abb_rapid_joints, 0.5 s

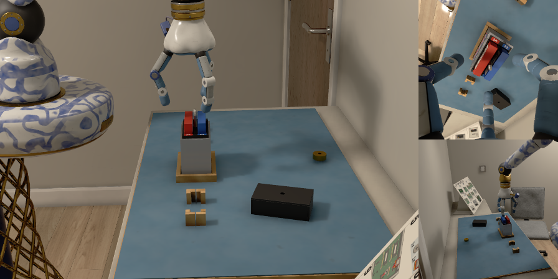R joints -23 24 -43 110 21 54 -47, 471 -82 161, 0 1 -100, 96 29 1, 82, tips 0 -49 147, 42 24 147, -42 25 147. Torso joints 571. Camera 777 -1006 471, -26 89 -38, 96 28 -2
MoveAbsJ [-23.2,24.3,-42.9,109.9,21.3,53.7,-47.1], vmax, fine, tool0;
g_MoveTo 81.6;
Set_thumb [0.0,-49.0,146.9];
Set_index [42.0,24.3,146.8];
Set_middle [-42.2,24.5,147.1];
Set_torso [570.9];

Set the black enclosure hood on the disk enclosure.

MoveAbsJ [-20.4,27.4,-42.6,103.8,22.5,57.6,-46.2], vmax, fine, tool0;
g_MoveTo 84.4;
Set_thumb [0.0,-50.1,146.9];
Set_index [43.8,25.0,146.3];
Set_middle [-43.8,25.5,146.7];
